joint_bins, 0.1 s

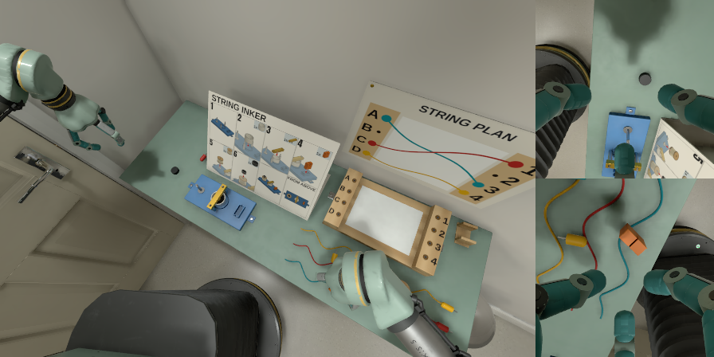R joints 100 95 -94 136 -125 117 37, 272 -423 138, 0 0 -100, -82 58 0, 35, tips 0 -26 146, 22 13 146, -22 13 147. L joints 109 29 -98 66 -116 120 8, 601 227 258, 0 0 -100, 98 21 0, 60, tips 0 38 146, 33 -19 146, -33 -19 147. Torso joints 327. Base. Camera 250 -300 793, 41 10 -91, 7 -99 -8

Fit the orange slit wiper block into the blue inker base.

122 129 119 127 125 113 148 63 128 128 128 128 128 128 128 128 128 128 128 128 128 128 128 128 107 128 128 128 128 128 128 128 128 128 128 128 128 128
